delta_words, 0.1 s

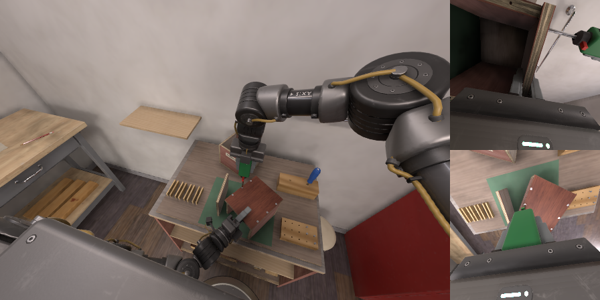R 76 494 379, 0 100 1, 96 0 -28, 42. L 90 645 277, 73 0 68, 0 -100 0, 11. Base. Camera 805, 0 72 69, 100 0 0

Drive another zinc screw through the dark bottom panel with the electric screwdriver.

R right 1 down 12 away 2 cw 1 close 10 L right 1 down 1 away 2 tipaway 0 close 11 B500500500
